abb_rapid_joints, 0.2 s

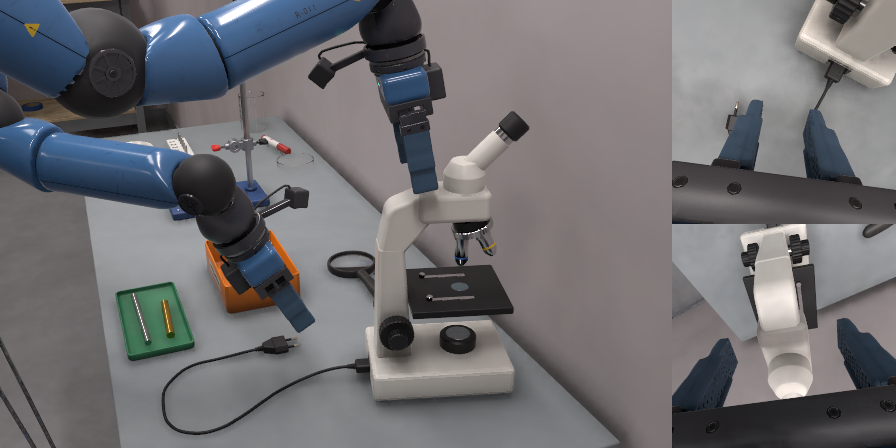R joints -27 44 61 -5 -96 28, 650 57 1096, 18 0 -98, 2 100 0, 94. L joints -25 -1 88 -20 -67 -135, 497 96 887, 45 13 -88, 26 -97 -1, 40. Torso joints 835. Base. Camera 488 -797 1411, 7 91 -41, 100 -9 -3
T_ROB_R: MoveAbsJ [-27.4,44.3,61.4,-5.0,-96.3,27.7], vmax, fine, tool0;
T_ROB_R: g_MoveTo 94.0;
T_ROB_L: MoveAbsJ [-25.1,-0.6,87.8,-19.5,-66.6,-135.3], vmax, fine, tool0;
T_ROB_L: g_MoveTo 39.9;
Set_torso [835.3];
Set_base [0.0,0.0,0.0];

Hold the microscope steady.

T_ROB_R: MoveAbsJ [-27.2,44.9,60.6,-5.2,-95.8,27.5], vmax, fine, tool0;
T_ROB_L: MoveAbsJ [-25.8,1.6,84.5,-17.9,-64.2,-143.4], vmax, fine, tool0;
Set_base [0.0,0.1,0.0];
